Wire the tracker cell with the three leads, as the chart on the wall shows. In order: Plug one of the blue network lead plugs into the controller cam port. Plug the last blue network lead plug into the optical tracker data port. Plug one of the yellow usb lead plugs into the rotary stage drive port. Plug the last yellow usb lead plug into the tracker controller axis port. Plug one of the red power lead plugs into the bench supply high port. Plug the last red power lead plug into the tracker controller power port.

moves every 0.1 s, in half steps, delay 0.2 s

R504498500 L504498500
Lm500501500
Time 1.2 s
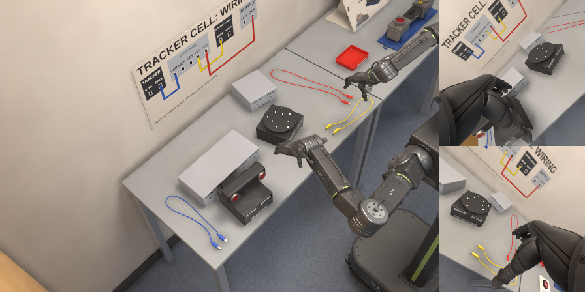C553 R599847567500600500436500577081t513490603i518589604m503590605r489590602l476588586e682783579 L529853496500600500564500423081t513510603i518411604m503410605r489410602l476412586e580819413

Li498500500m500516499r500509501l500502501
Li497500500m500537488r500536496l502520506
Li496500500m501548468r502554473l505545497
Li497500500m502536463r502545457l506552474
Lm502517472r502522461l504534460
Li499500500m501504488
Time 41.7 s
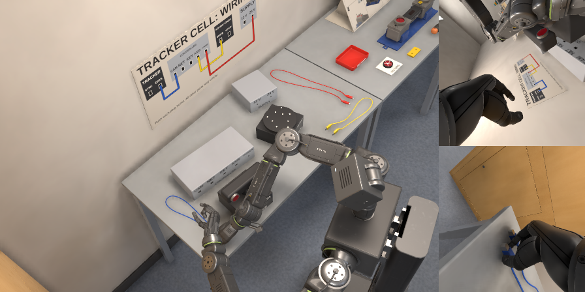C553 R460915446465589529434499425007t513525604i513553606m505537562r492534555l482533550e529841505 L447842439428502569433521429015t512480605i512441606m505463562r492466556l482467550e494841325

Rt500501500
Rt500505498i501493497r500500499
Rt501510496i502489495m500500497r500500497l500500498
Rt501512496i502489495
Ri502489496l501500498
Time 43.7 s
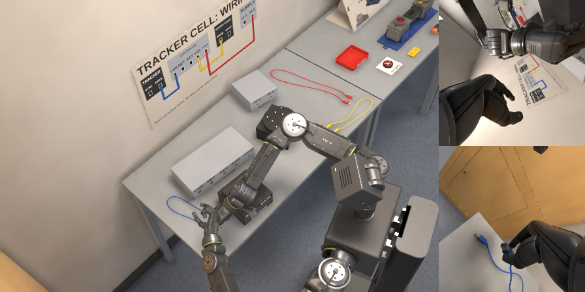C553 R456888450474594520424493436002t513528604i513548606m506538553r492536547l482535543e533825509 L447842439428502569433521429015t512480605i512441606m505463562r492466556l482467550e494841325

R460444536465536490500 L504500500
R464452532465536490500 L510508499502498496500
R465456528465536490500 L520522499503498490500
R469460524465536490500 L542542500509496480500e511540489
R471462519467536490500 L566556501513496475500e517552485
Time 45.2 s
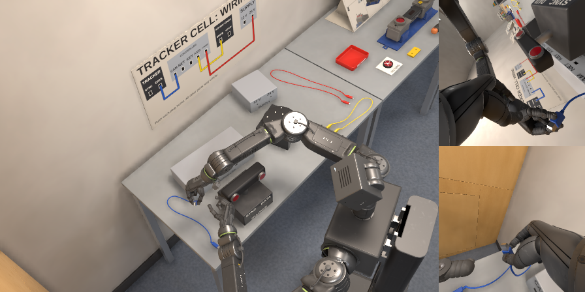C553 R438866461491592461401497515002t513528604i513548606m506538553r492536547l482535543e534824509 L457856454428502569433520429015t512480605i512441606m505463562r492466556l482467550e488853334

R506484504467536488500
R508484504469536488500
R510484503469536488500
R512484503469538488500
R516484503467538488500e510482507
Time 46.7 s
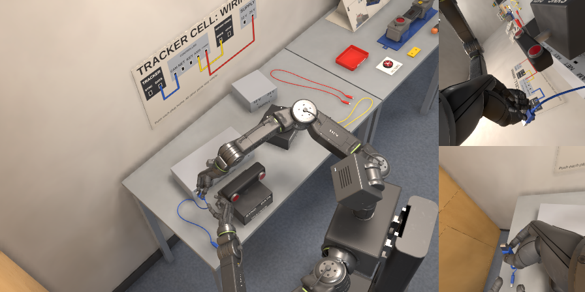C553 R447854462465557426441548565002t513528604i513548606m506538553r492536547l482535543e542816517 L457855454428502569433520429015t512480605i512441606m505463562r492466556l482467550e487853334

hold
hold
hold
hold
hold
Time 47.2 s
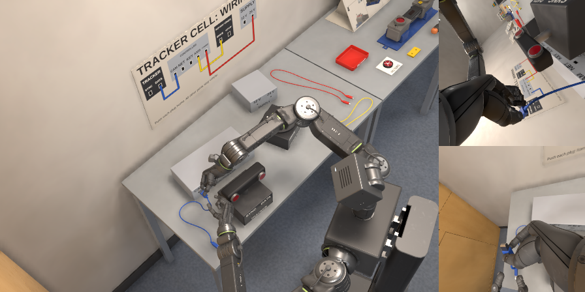C553 R448853463462554425447554565002t513528604i513548606m506538553r492536547l482535543e544815518 L457855454428502569433520429015t512480605i512441606m505463562r492466556l482467550e487853334

hold
L495496510496500502500
L483496519494500506500
L475496525
L473498527496500506500
L475498527
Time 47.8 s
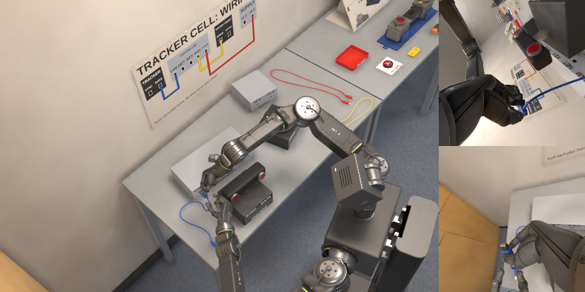C553 R448853463462554425447554565002t513528604i513548606m506538553r492536547l482535543e544815518 L455855456428502569432518428015t512480605i512441606m505463562r492466556l482467550e487853335

L481500523498500502500
L489498515
L494500508
hold
hold
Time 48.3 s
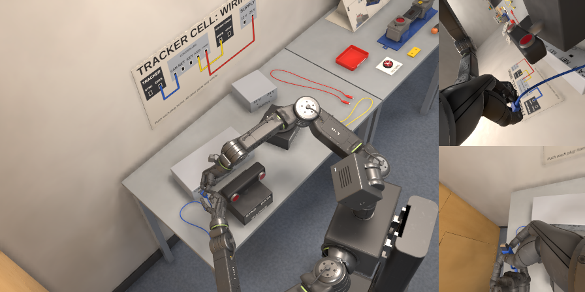C553 R448853463462554425447554565002t513528604i513548606m506538553r492536547l482535543e544815518 L450855460428502569432515428015t512480605i512441606m505463562r492466556l482467550e484856341

hold
hold
hold
hold
hold
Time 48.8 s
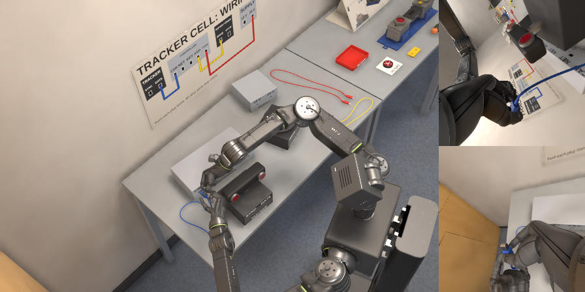C553 R448853463462554425447554565002t513528604i513548606m506538553r492536547l482535543e544815518 L450855460428502569432515428015t512480605i512441606m505463562r492466556l482467550e484856341

hold
Lt501494500i501507500
hold
Li500508500
Lt500495500i500507500
Lt500495500i500503500
Lt500497499i501506498
Lt501493497i502510496m500500499r500500498l500500499
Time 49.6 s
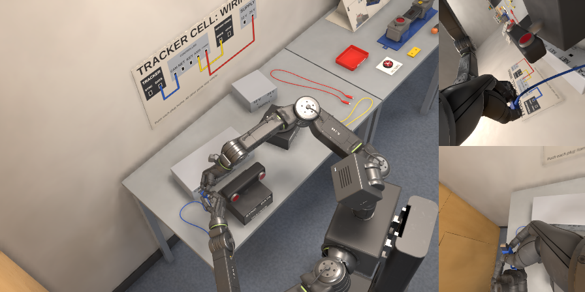C553 R448853463462554425447554565002t513528604i513548606m506538553r492536547l482535543e544815518 L450855460428502569432515428006t513475605i513448606m505463562r492466556l482467550e484856341

Lt501490496i503514495m500500497l500500498
Lt501489496i502512496r500500497l501500498
Lm500500497l501500498
Lt501489497m500500497r500500498l501499498
Lr500500498l500500498
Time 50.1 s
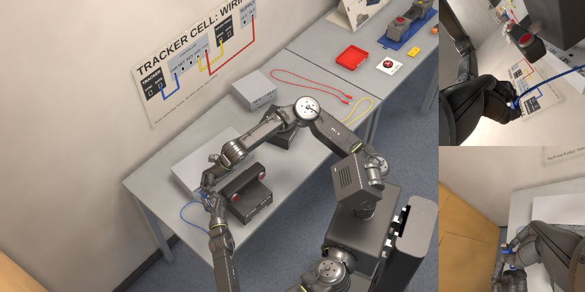C553 R448853463462554425447554565002t513528604i514548606m506538553r492536547l482535543e544815518 L450855460428502569432515428005t513474604i514450606m505463560r492466553l482467548e484856341

Rt502509497i501492497m500500501r500500501l500500501
Lm500500497r500500498l500500498
hold
Rt501505499i501495499 Lt502485495i503516494r500500498l500499498
Rt499500500i500499500m500500499r500500499l500500499 Lt502481493i503520492m500500498r499500498
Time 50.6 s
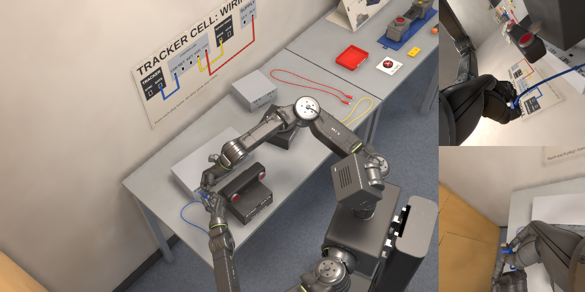C553 R448853463462554425447554565002t513528604i513548606m506538554r492536548l482535544e544815518 L450855460428502569432515428005t513474604i513450606m505463556r492466550l482467545e484856341

Rt500499500i500501500 Lm500499498
Rt500498500 Lt503480493i501520491r500499499l500499499
Rt501497500i500502499 Lr500499499
Rt501497500i500502500
Rt500494500i499508500m500500502r500500501l500500501 Lt506480493i502519492r500499499
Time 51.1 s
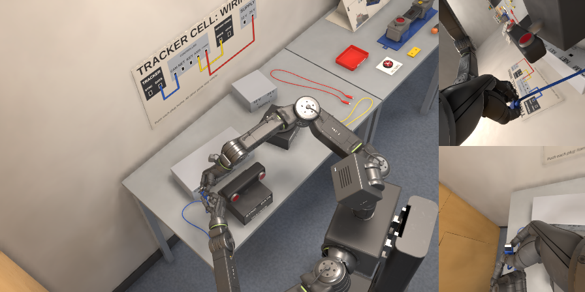C553 R448853463462554425447554565006t513525604i513550606m506538553r492535547l481535543e544815518 L450855460428502569432515428004t511474604i515451606m505462553r492465548l482465543e484856341

Rt500497500i499506500m500501504r500497503l501498505
Rt500499500m500499504r500499505l500499504
Rm500497504l500499502
Rm500498504r500500503l501499502
Rm500500504l501499502
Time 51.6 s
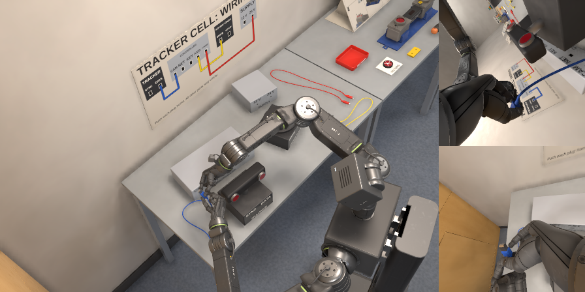C553 R448853463462554425447554565012t513522604i512556606m506537558r492534552l481533547e544815518 L450855460428502569432515428005t515474605i513451606m506462553r492465547l482465543e484856341

Rr500500502l501500503
Rr500500502l500500501 Lt500480493r499499499
R506494510m499500501l500500501
R515482525
R524468547502498502500
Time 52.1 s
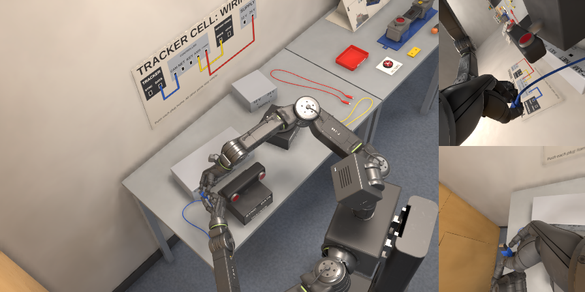C553 R448853463462554425447554565012t513522604i512557606m506537562r492534555l482533549e544815518 L450855460428502569432515428004t515473605i513451606m506462553r491464547l482465543e484856341

R532456568506494508500e542490538
R530454579513488513500 L504502500500498500500
R520464575521480519500 L498512496502494500500
R509476568529476525500 L496522502504486500500
R499490562533474526500 L489532511504472500500
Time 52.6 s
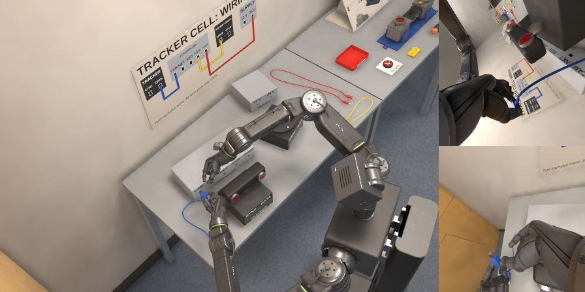C553 R453845475463556426441547565012t513522604i512557606m505536562r492534555l482533550e552814525 L450856460427502568433515428005t515473605i513451606m506462553r491464547l482465543e484856341

R493500558533472528500 L485536519504460498500
R491508559533472528500 L481534523498452496500t500480492e467438564
R487514557535472528500 L483530527492448494500
R485522553535474528500 L485520529486448493500
R483530551535474528500e503530514 L489514529482450491500
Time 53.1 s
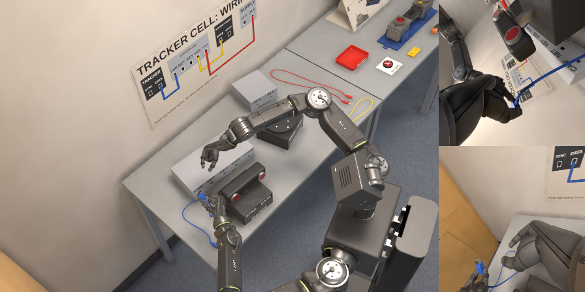C553 R452845486465565432424522561012t513522604i512557606m505536562r492534555l482533550e555817529 L447861463415501552449519416004t514473604i513451606m506462553r491464547l482465543e480848346

R480542549535474528500e503534514 L492506530477454489500
R478550547537474528500 L494500530473458485500
R478560545537476528500 L496496532471462481500
R480568543537476528500 L496494532467466478500
R482580541537476528500 L496492530465472474500
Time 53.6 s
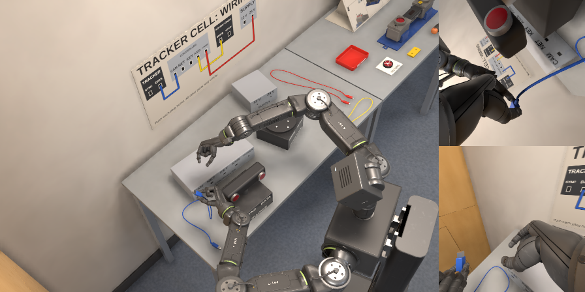C553 R447853497464574443412493547012t513522604i512557606m505536562r492534555l482533550e556823533 L444864468403512522479509403004t514473604i513450606m506462553r491464547l482465543e475838362

R482592541537476528500 L498492530465478472500t501481493i504520491
R486604539537478528500e492562504 L497492528464484468500
R488612535535480526500 L497496526464492466500
R493618528531482524500 L497498524466498464500
R497612520523486519500 L499502524468504462500
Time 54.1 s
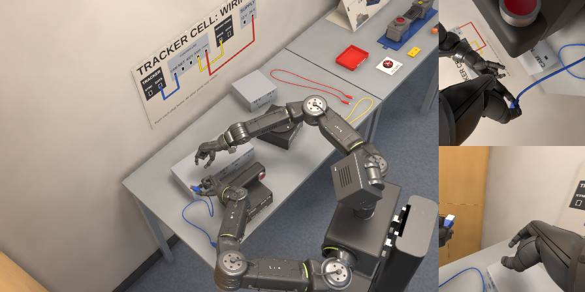C553 R443873506457579458410464525012t513522604i512557606m505536562r492534555l482533550e555836535 L442864473406535499496485401004t513473604i513450606m506462553r491464547l482465543e476823379

R501598510515492511500 L497506522470510459500e514466539
R502572502 L497510520474516459500e512476533
R504542498 L497516518480522459500
R504520498 L499520518486526461500
L497526516492530462500
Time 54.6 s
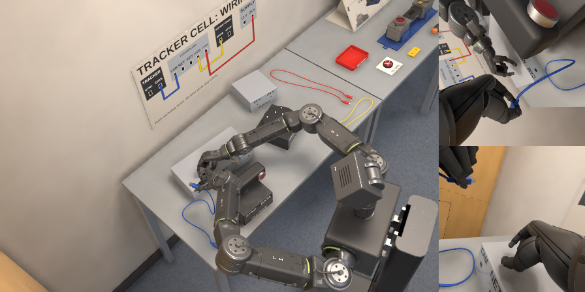C553 R442891509453580463412455514012t513522604i512557606m505536562r492534555l482533550e554846534 L441867478418557495482467407004t513473604i513450606m506462553r491464547l482465543e479817387

L497532514496534462500
L497538512500536464500
L497546510506538468500
L496550508510540469500
L496556508517540471500
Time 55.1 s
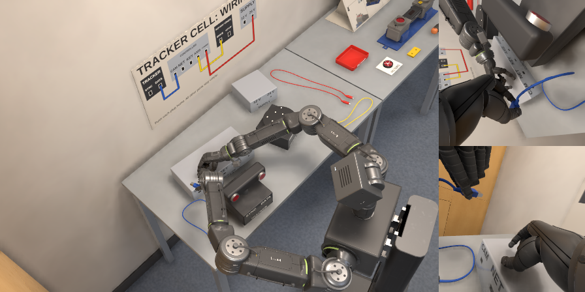C553 R442892510453580463412455515012t513522604i512557606m505536562r492534555l482533550e554847534 L441874482436576509454471416004t513473604i513450606m506462553r491464547l482465543e476826388

L494562506521538473500
L496568506523536477500
L500574506523532481500
L504576508519526485500e505578516
L508570508513516489500
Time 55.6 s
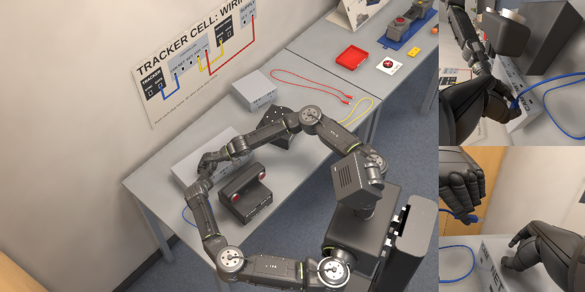C553 R442892510453580463412455515012t513522604i512557606m505536562r492534555l482533550e554847534 L440887484456583533431492428004t513473604i513450606m506462553r491464547l482465543e475844388

L510560507510510495500
L510550505
L512544505502502500500
R504498494 L512540505
L512540505
